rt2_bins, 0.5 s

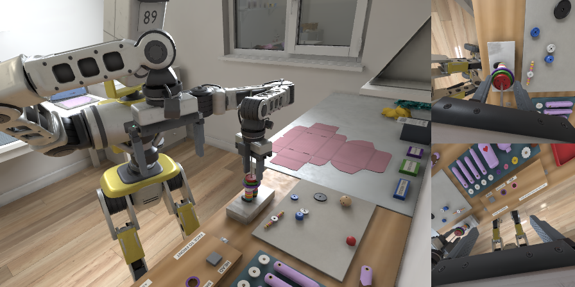R 402 -36 1106, 0 0 -100, 0 -100 0, 110. L 301 251 909, 0 0 -100, 100 5 0, 47. Base. Camera 847 -198 1369, -77 45 -45, 53 85 -6

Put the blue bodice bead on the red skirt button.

0 128 128 128 128 128 128 0 179 165 104 128 128 128 170 128 128 128
